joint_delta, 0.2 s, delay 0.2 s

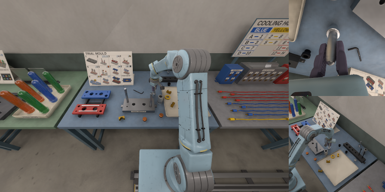R joints -4 36 11 93 -24 59 -43, 594 110 80, 1 0 -100, -72 69 0, 18. Torso joints 429. Base. Head 0 47. Camera 20 185 617, 68 0 -73, 0 -100 0

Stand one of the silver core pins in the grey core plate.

R494469504503497533495482 E499500
